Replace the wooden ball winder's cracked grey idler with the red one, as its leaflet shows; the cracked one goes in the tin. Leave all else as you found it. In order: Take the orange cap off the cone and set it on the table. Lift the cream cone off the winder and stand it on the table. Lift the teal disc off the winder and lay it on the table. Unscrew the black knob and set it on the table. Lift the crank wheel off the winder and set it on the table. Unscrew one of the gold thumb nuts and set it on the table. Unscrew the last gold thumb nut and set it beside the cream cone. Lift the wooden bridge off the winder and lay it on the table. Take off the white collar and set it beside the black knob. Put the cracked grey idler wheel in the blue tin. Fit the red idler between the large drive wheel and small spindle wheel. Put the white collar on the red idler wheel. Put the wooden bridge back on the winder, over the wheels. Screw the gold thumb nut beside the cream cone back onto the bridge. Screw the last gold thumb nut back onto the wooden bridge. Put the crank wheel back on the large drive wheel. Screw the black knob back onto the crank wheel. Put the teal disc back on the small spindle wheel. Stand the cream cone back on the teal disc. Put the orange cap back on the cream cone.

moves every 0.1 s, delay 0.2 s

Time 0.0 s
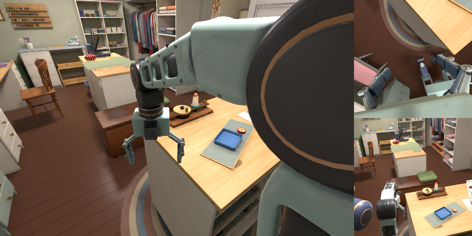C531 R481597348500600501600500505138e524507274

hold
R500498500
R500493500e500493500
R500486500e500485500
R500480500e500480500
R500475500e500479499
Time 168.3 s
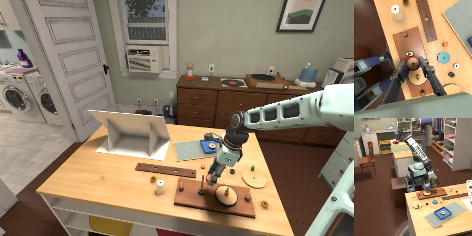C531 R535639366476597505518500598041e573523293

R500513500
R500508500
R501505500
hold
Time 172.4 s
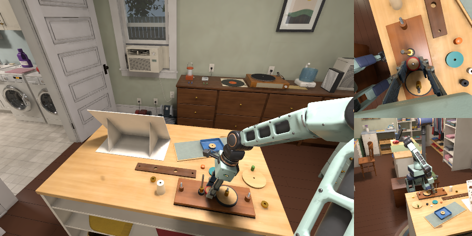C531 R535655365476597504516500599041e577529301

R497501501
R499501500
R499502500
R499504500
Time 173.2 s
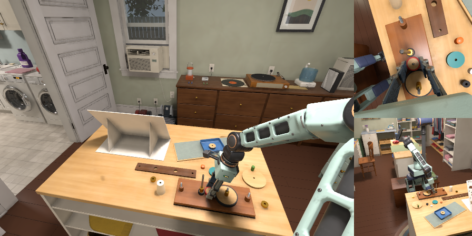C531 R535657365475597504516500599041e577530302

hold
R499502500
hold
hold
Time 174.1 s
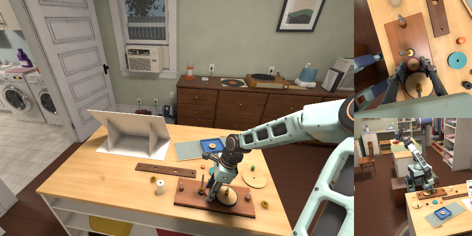C531 R535659365476597504516500599052e577531303

hold
R500494500
R500488500
R501481500
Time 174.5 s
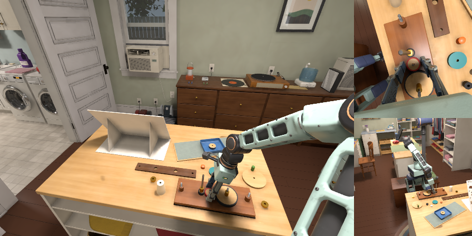C531 R535658365476597504516500599052e577531303

R501477502500501500486
R505478508500508499500
R511482517499518497500
R518488529497530496500
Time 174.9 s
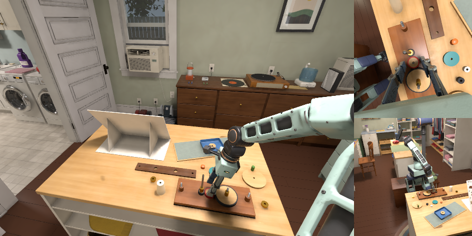C531 R535650366476597505518499598045e575527299

R524495539497539495500
R528500543496544494500
R528503544495545495500
R527507543494544496500e487519535
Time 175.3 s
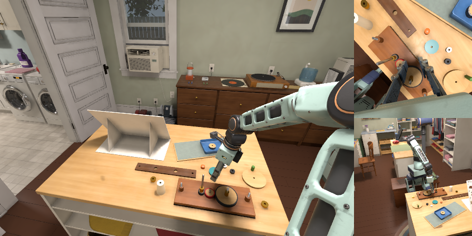C531 R544645380487599510563500578038e567524301

R527511542494545496500e489525538
R526515541494543497500
R523518537494538498500
R517520526496527499500
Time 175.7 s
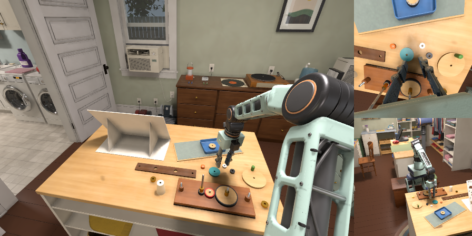C531 R556648398497600506598501521038e561532316

R510519515498517499500
R504514506500508499500
R501510502
R501506500
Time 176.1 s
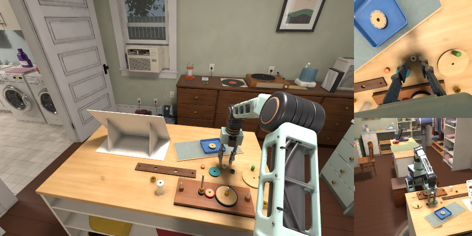C531 R562656408499600500599501484038e559545330

R501504500
R500502500
hold
hold
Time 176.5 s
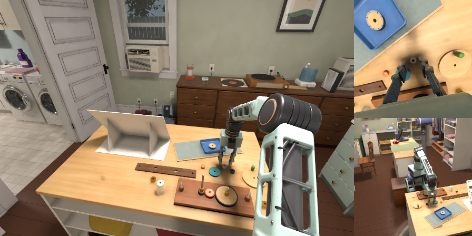C531 R562658408500600501599500484038e559547331

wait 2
R501505500
R501510500
R500510500
R500508501
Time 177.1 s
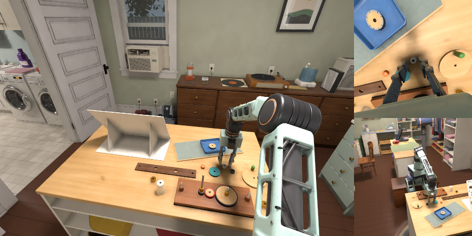C531 R562659408500600501599500484038e559547331

R500506500
R500504500
R500502500
R500501500
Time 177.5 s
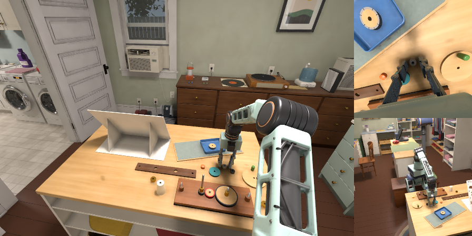C531 R563663409500600501599500484038e559549332

R500501500500500500474
hold
hold
hold
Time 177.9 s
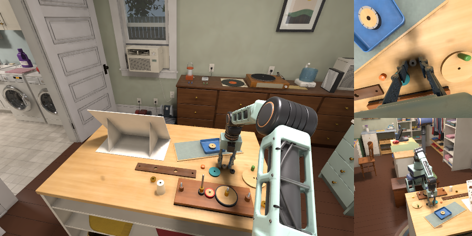C531 R563664409500600501599500484037e559550332

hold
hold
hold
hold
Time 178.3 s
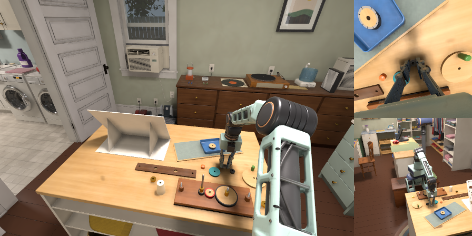C531 R563664409500600501599500484021e559550332

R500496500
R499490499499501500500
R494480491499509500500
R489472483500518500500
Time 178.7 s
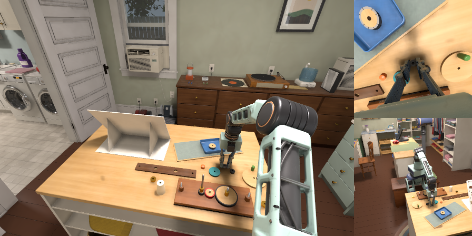C531 R562663408500600501599500484021e559549332

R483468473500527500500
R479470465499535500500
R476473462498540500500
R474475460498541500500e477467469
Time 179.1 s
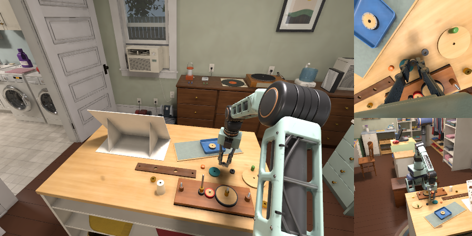C531 R557651399500600501588501453022e554538325

R474478460498542500500
R474480459498543500500
R473484458499544500500
R474489460499542500500
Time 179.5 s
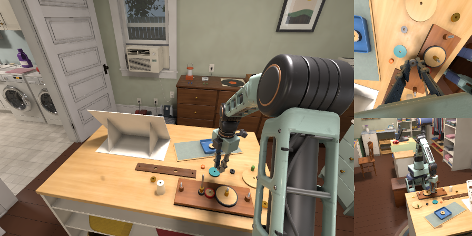C531 R545640382500600501543501410021e544522311

R480499469499532500500
R488508481499520500500
R494511491499510501500
R498508497499503501500
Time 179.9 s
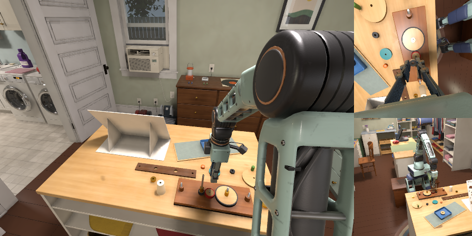C531 R536637367500600501490501401021e535514297

R500506499
R500504501
hold
R500500500
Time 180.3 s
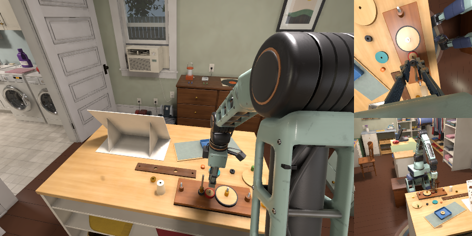C531 R535641365500600500484500401021e534514298

hold
hold
hold
R500508500
R500517500
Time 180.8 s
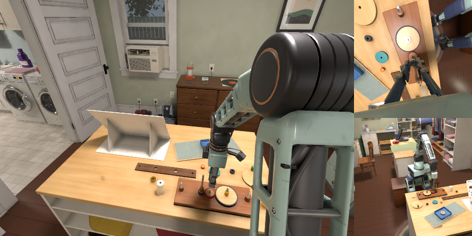C531 R535641365500600500484500401021e534514298

R500524500
R500527499
R500522499
R500515500
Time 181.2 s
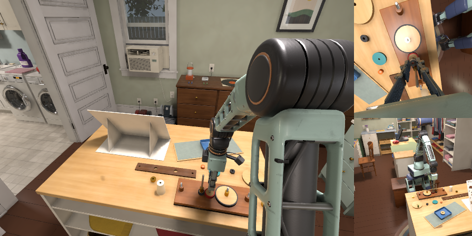C531 R535647365500600500484499401021e534516303

R500508500
R501506500
R501503500
R501502500
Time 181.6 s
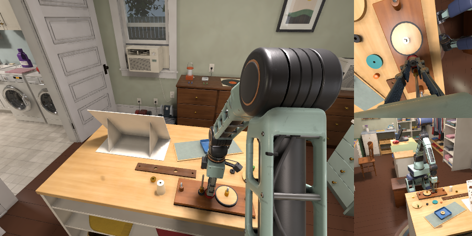C531 R534655365499600500484500401021e534519307

hold
hold
R500500500
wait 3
R500500500500500500517
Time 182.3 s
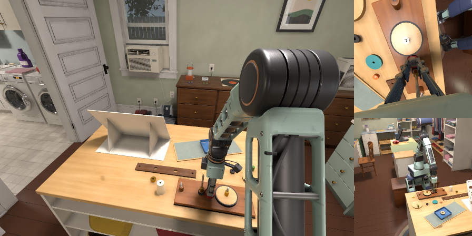C531 R534655365499600500484500401021e534519308

hold
hold
hold
hold
hold
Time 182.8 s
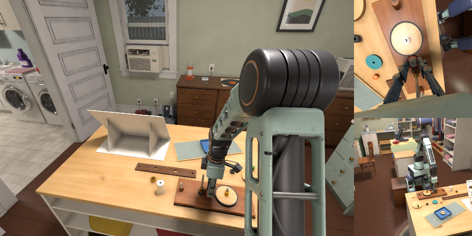C531 R534656365499600500484500401038e534519308

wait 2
R501489500
R501475500
R500458500
R498447501500500500526
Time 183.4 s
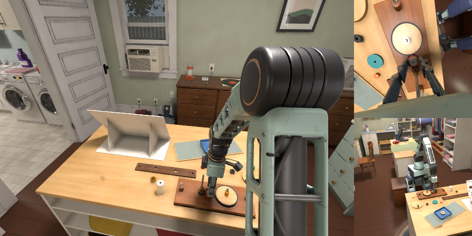C531 R535652365500600500484500401038e534519306

R493447505
R485455511
R471472521
R460490529
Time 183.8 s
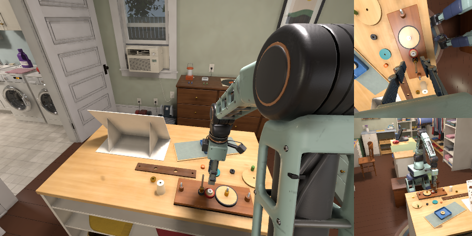C531 R533630367500600501484501401055e533512294

R455505534
R454515534
R455523533
R457527532501500500500
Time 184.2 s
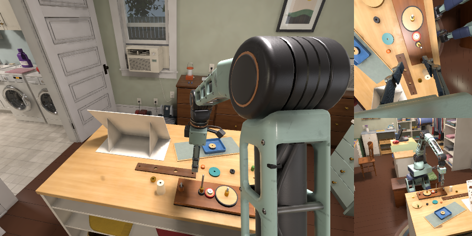C531 R513628381500600499484499401064e527518304

R459531530
R460533529
R462537527e482534533
R467539524
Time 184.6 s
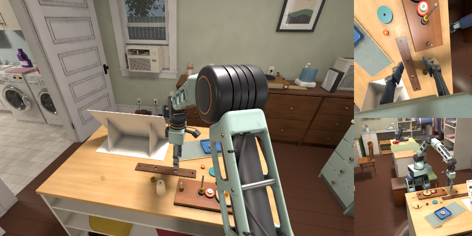C531 R494641394500600499484499401064e517530320

R476536518
R486529511
R494519505
R499510501
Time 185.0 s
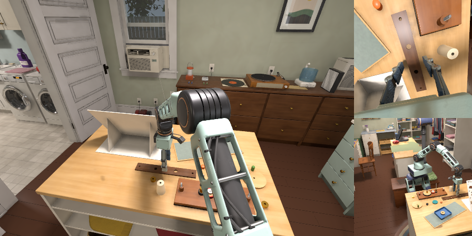C531 R484655401500600499484499401064e512541329

R501506500
R500504500
R500502500
hold
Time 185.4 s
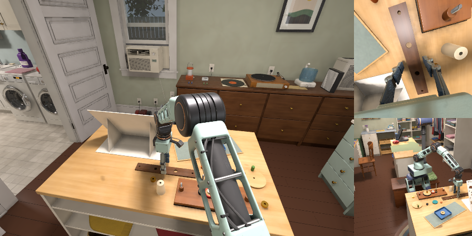C531 R483659402500600500484500401064e510545331

hold
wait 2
R500506500
R501512499500499500500
R500511499
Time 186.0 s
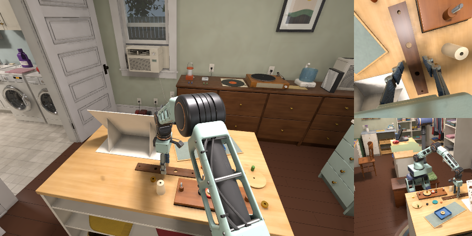C531 R483659402500600500484500401064e510545331

R500507500
R500504500
R500503500
hold
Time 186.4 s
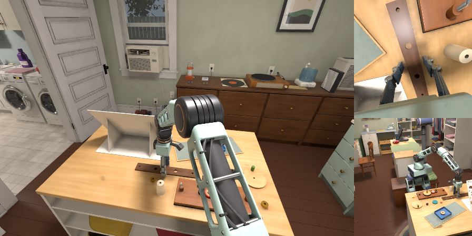C531 R483663402500600500485500401064e510547333

hold
R500500500500500500471
hold
hold
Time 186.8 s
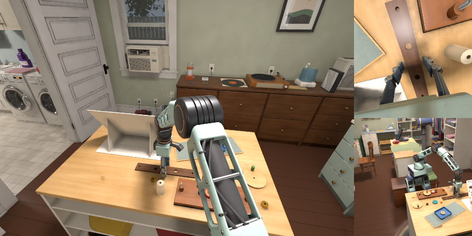C531 R483664402500600500485500401064e510547333

hold
hold
hold
hold
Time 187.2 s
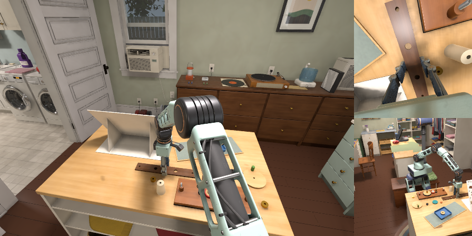C531 R483664402500600500485500401047e510547333

hold
R500496500
R501490499
R506478496
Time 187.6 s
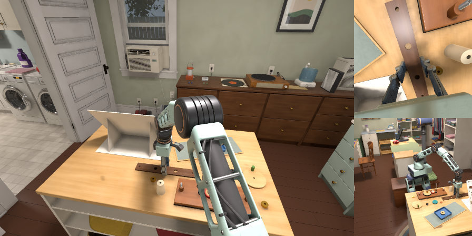C531 R483664402500600500485500401046e510547333

R513468491
R521463486
R528463481
R532466477
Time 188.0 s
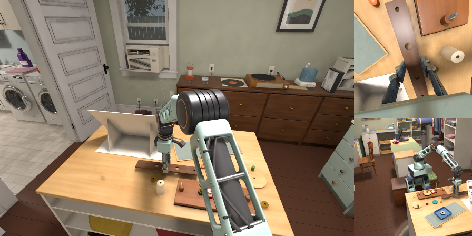C531 R486656400500600501485501401046e512541329

R535468476
R536471475
R537474475
R538475474
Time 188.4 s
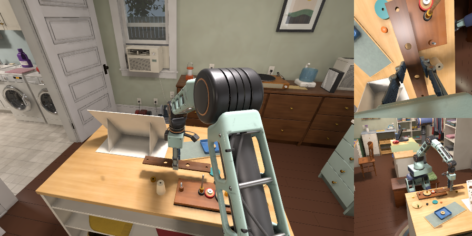C531 R502639389499600501485501401046e522524313

R539476473
R539479472
R540482472
R540486473
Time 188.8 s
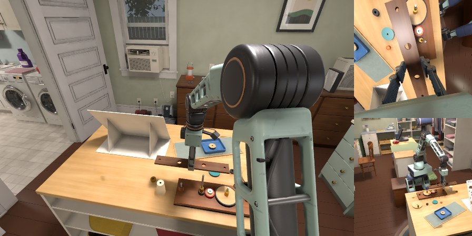C531 R516629379499600501485501401046e528517303

R537491475
R529501481
R517510488
R507512495
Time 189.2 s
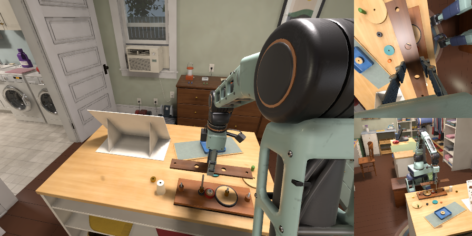C531 R535623366499600501485501401046e533510289

R502508499
R501505500
R500504500
R500502500500501500500
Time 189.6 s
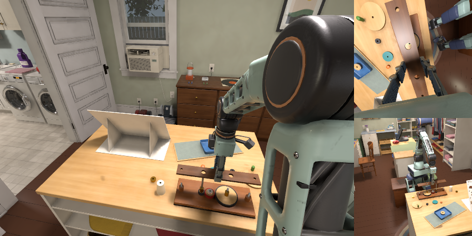C531 R539627364500600500485500401046e534511290

hold
hold
hold
hold
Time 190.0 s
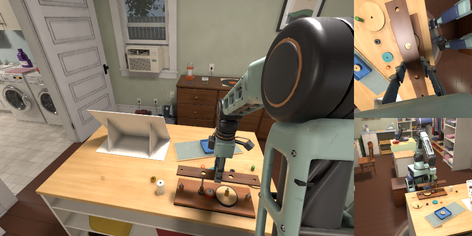C531 R539628364500600500484500401046e534511291

R500502500
R500508500
R500522500
R500535500e505508519
R500535500
R501526500
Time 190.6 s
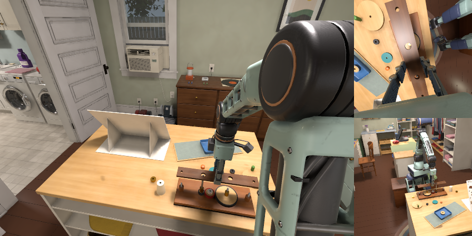C531 R539633364500600500484500401046e534512293

R500516499
R500508499
R500503500
hold
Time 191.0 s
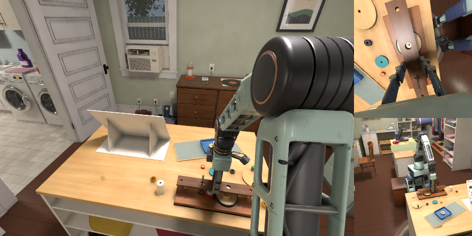C531 R539645364500600500484500401046e535515300

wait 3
R500500500
R500502500
R500504500
R500505500
